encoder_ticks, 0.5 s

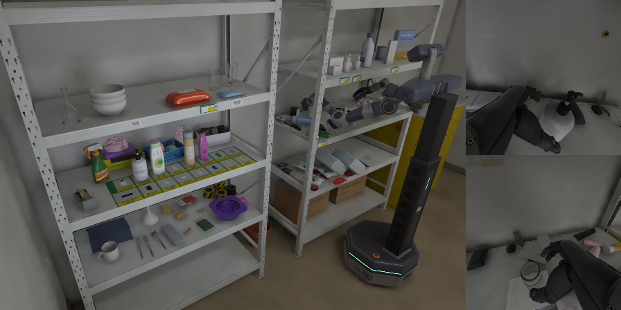R joints 52 58 -59 86 47 -62 61, 647 -257 132, 32 55 -77, 87 -50 0, 67, tips 15 6 124, 24 88 125, 6 87 125, -10 40 66, -22 39 60. L joints 28 66 -51 46 76 -45 27, 755 162 110, 18 -75 -64, -97 -24 1, 94, tips 15 8 124, 24 -101 126, 6 -101 125, -10 -40 66, -21 -39 60. Torso joints 747. Base. Camera -931 1997 942, 74 -48 -47, -55 -84 0
2642,2712,1377,3028,2584,1344,2737,67,15,6,124,24,88,125,6,87,125,-10,40,66,-22,39,60,2364,2794,1466,2577,2915,1533,2361,94,15,8,124,24,-101,126,6,-101,125,-10,-40,66,-21,-39,60,747,0,0,2048

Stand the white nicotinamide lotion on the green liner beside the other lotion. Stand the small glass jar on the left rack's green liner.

2603,2680,1345,2993,2530,1401,2767,67,15,6,124,24,88,125,6,87,125,-10,40,66,-22,39,60,2310,2772,1458,2539,2903,1591,2362,94,15,8,124,24,-101,126,6,-101,125,-10,-40,66,-21,-39,60,749,0,0,2048
